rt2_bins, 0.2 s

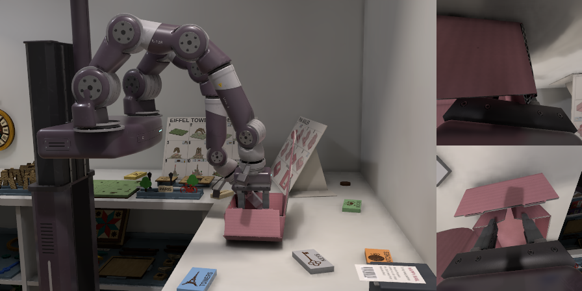R 455 -113 842, 2 18 -98, -100 2 -2, 53. L 467 120 796, 65 13 -75, 2 98 18, 33. Base. Camera 551 -1348 1208, -15 98 -15, 99 15 -2

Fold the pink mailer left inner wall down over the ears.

0 128 128 128 128 128 128 107 128 128 128 128 128 128 166 128 128 128
